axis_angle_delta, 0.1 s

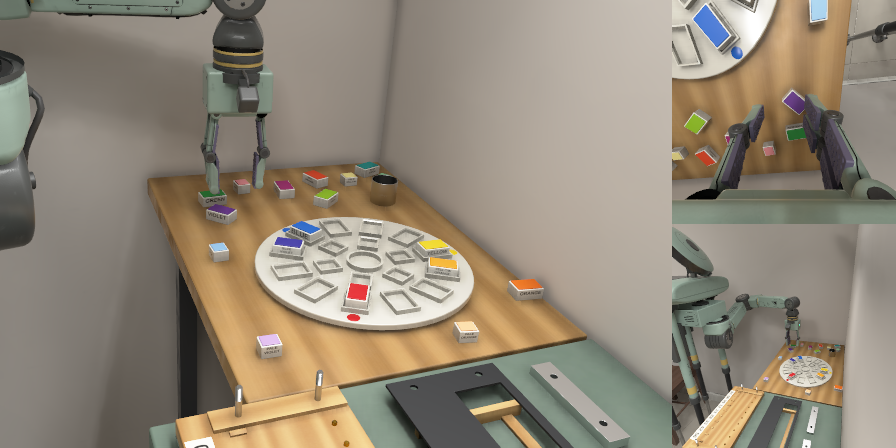R 543 268 67, 0 -1 -100, -99 10 0, 48. Camera 291 -616 438, 38 82 -43, 92 -38 8

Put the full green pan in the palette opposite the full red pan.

position: -1.1 4.2 -0.9; rotation: 0.09 -0.02 1.00 7.5
